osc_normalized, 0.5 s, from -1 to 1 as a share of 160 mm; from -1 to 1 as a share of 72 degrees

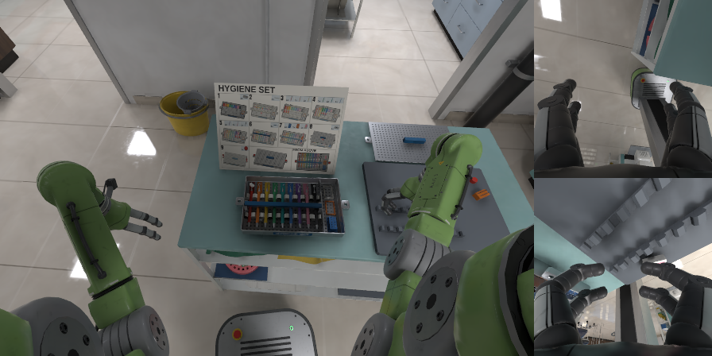R 369 -428 939, -22 18 -96, -72 -69 4, 44, tips 19 -30 130, 18 30 131, -18 30 130, -18 -30 130. L 381 334 988, 0 0 -100, 0 -100 0, 126, tips 18 74 147, 18 -74 147, -18 -74 147, -18 74 147. Base. Head -6 57. Camera 102 -8 1639, 54 -5 -84, -10 -100 0

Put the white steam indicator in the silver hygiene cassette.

[-0.406, -0.096, -0.034, 0.003, -0.039, 0.174, 0.30, 0.000, 0.000, 0.000, 0.000, 0.000, 0.000, 0.000, 0.000, 0.000, 0.000, 0.000, 0.000, 0.002, 0.003, -0.002, 0.000, 0.000, 0.000, -1.00, 0.000, 0.000, 0.000, 0.000, 0.000, 0.000, 0.000, 0.000, 0.000, 0.000, 0.000, 0.000, 0.000, 0.000, 0.000, 0.000, 0.000]
